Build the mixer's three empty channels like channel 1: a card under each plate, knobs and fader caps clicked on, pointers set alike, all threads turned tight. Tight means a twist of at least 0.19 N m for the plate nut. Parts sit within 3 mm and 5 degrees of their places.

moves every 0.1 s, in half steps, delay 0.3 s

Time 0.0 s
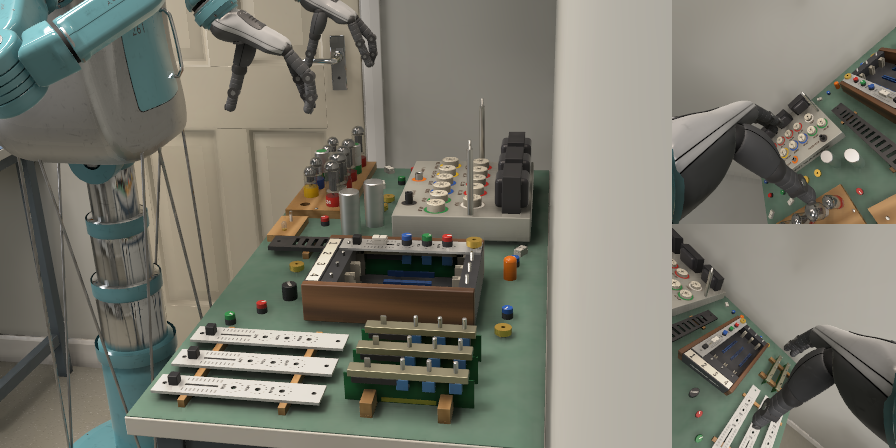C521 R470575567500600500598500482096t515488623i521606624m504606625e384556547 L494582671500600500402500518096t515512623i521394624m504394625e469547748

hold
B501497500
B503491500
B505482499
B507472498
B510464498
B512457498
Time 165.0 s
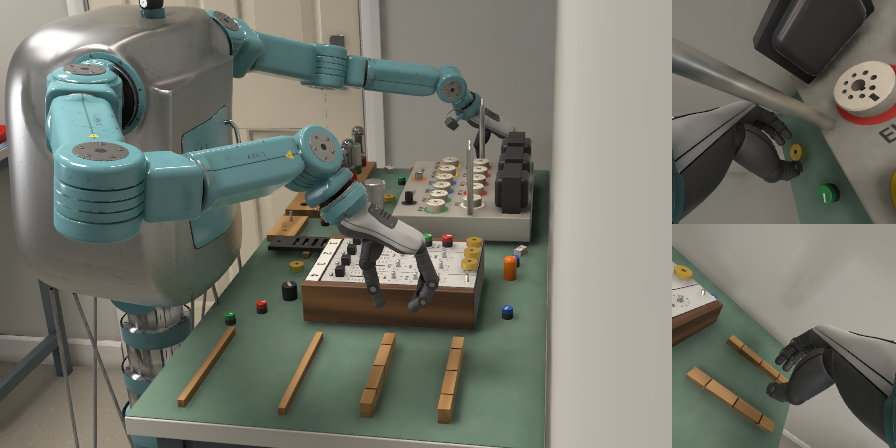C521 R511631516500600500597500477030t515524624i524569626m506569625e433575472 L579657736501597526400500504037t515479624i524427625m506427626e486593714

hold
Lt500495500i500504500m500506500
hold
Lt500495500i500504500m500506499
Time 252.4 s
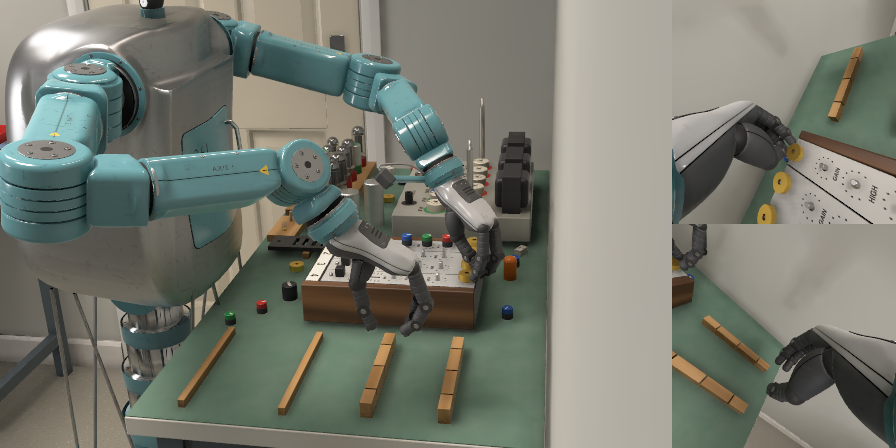C521 R508630499500600500597501477030t515524624i524569626m506569625e420572469 L542642559501600500428501570000t508446617i524442625m506441626e509588648

Lt507519505i500495499m500495499
Lt506529506i500489500m500489500
Lt506533507i500489500m499490500
Lt507535508i500492501
Lt508534506i500498500
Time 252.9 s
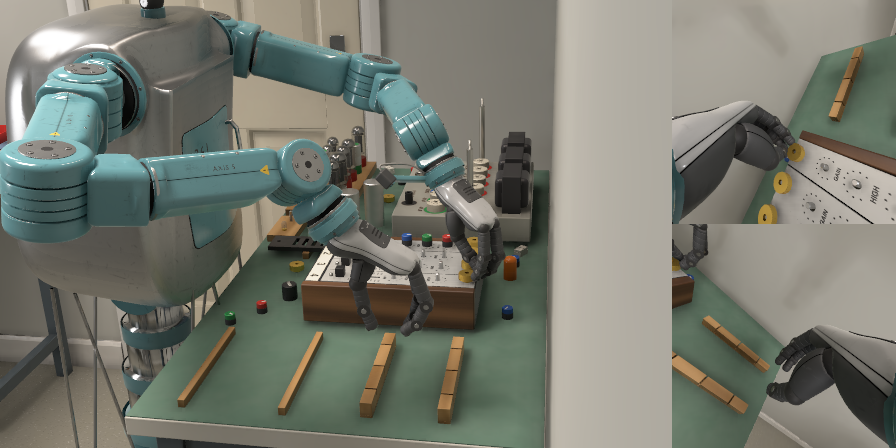C521 R508630499500600500597501477030t515524624i524569626m506569625e420572469 L542642560501600500428501570000t510448617i523440624m507439625e509588648

Lt507529504
Lt506528504m500501499
Lt506528504
Lt506528504m501501500
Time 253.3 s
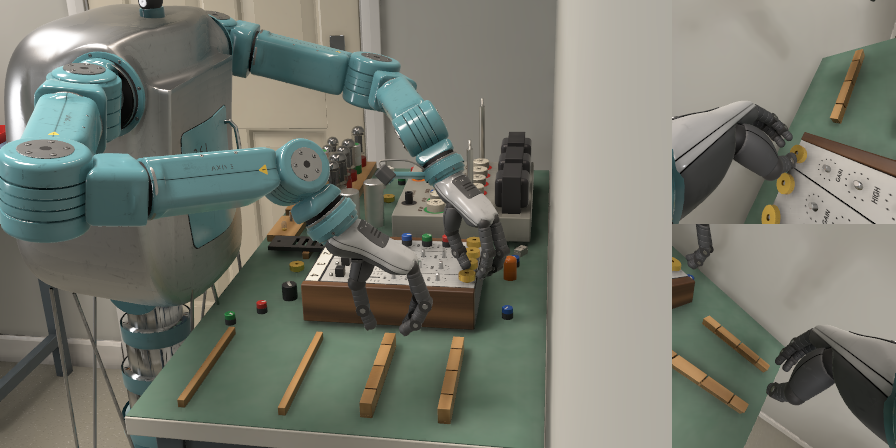C521 R508630499500600500597500477030t515524624i524569626m506569625e420572469 L542640559501600500428501570021t515467621i524431625m506430626e509587648

hold
Lt497494500
Lt495483499
Lt495483499
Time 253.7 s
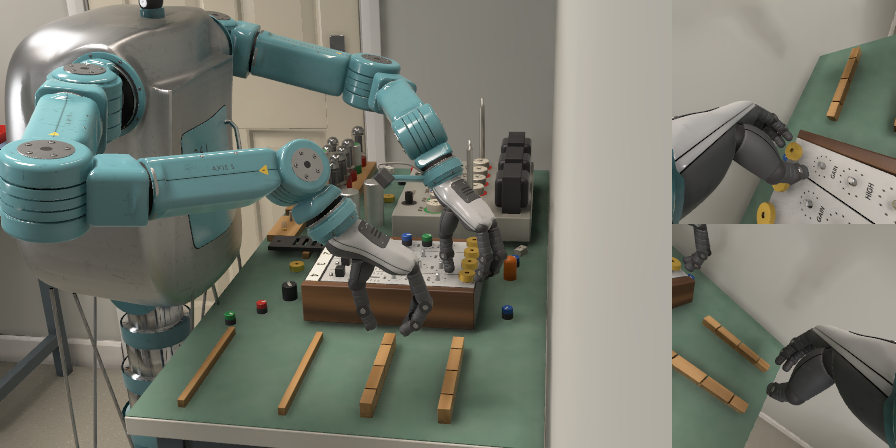C521 R508630499500600500597500477030t515524624i524569626m506569625e420573469 L541642560500600500429500570046t520492625i524431625m506431625e509588648

Lt498490499
hold
L499496498
L495482498
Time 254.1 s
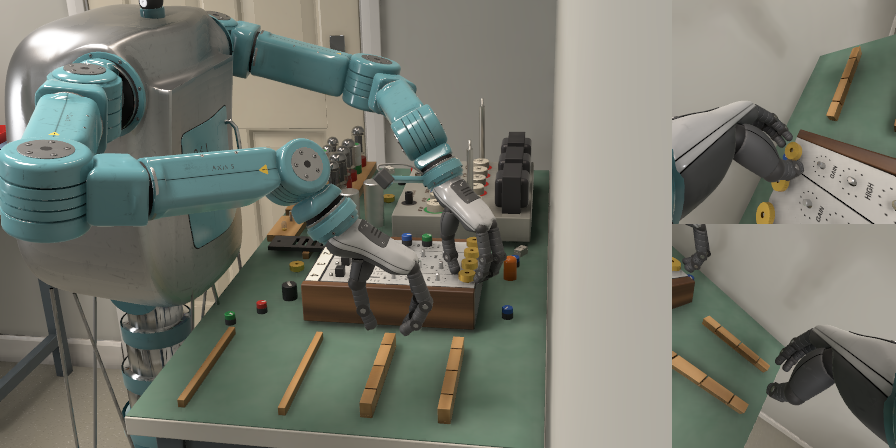C521 R508630499500600500597500477030t515524624i524569626m506569625e420572469 L541642560500600500428500570032t516478624i524431625m507431625e509588649

L493474499498502501500
L496482500
hold
hold
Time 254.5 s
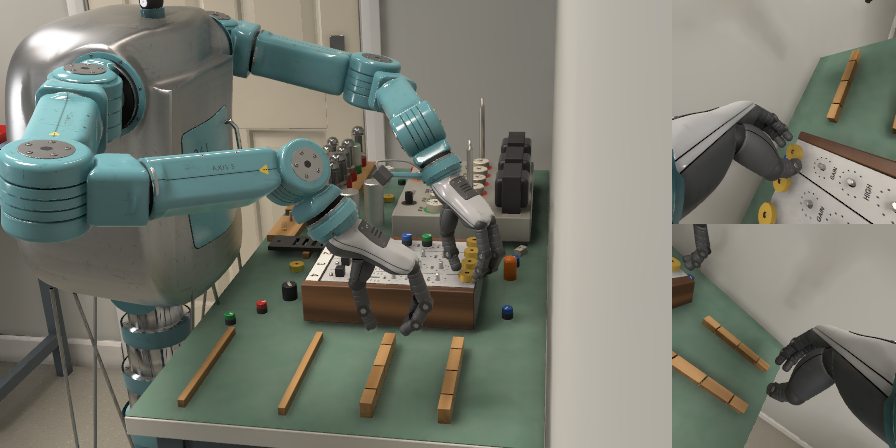C521 R508630499500600500597500477030t515524624i524569626m506569625e420572469 L540640559500600500429500570029t516476624i524431625m507431625e509587649

hold
Lt499502501i500497501m499501499
Lt499511502i498487503m498512491
Lt499524502i496474502m498522475
Lt500531499i495469498m500521461
Lt501526497i494477496m500513464
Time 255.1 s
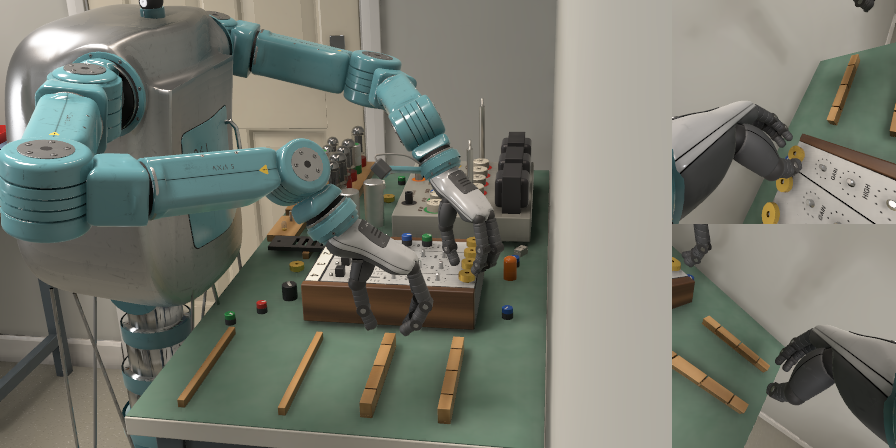C521 R508630499500600500597500477030t515524624i524569626m506569625e420572469 L540638559500600499429500570030t515476624i524431625m507431625e509587649

Li498488497m501504476
Li497496498m501502491
Lm501500495
Lm500500497
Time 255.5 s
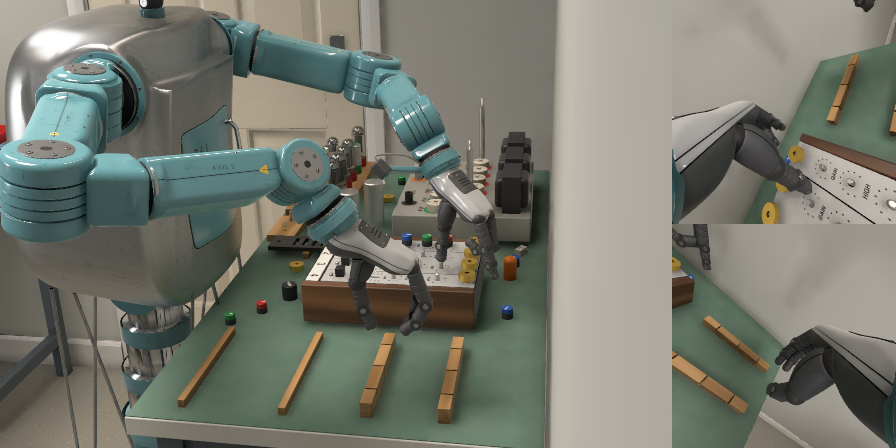C521 R508630499500600500597500477030t515524624i524569626m506569625e420572469 L540638559500600499429500570064t515506625i519398625m505456587e509586649

hold
hold
hold
hold
